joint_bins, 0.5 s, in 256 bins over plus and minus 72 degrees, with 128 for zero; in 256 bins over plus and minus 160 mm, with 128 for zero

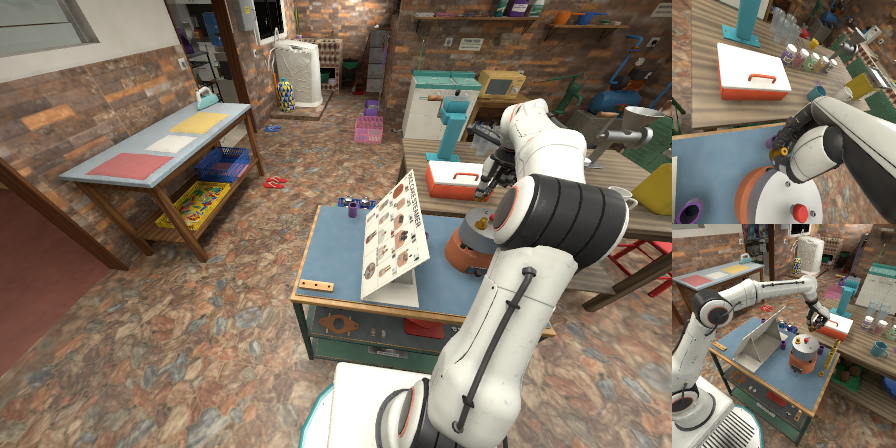R joints 21 30 68 -30 66 9, 730 -268 248, -10 10 -99, 73 -67 -14, 9, tips 21 50 176, 34 78 178, 9 82 177, -14 61 79, -31 59 72. Torso joints 420. Base. Camera 23 166 730, 70 9 -71, 13 -99 0

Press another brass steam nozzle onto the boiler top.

131 114 147 124 125 141 0 128 128 128 128 128 128 128 128 128 128 128 128 128 128 128 128 128 128 128
